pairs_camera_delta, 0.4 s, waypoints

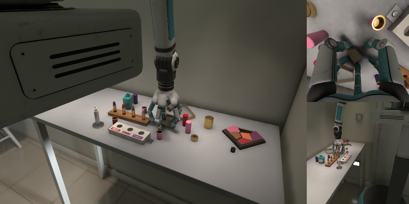R 49 82 787, 1 89 45, -67 -33 67, 64, tips 0 -40 146, 38 -13 147, 23 33 146, -24 32 146, -38 -12 147. Base. Camera 454, -1 -89 -46

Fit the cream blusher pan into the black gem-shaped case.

position x=+0 y=+3 z=+2 rotation rx=-0.1 ry=-0.4 rz=-0.3 grip=-6 thumb thumb_x=+0 thumb_y=+4 thumb_z=+0 index index_x=-5 index_y=+2 index_z=+0 middle middle_x=-2 middle_y=-4 middle_z=+0 ring ring_x=+3 ring_y=-4 ring_z=+0 little little_x=+5 little_y=+1 little_z=+0 | base forward=-1 left=+0 turn_left=+0.0
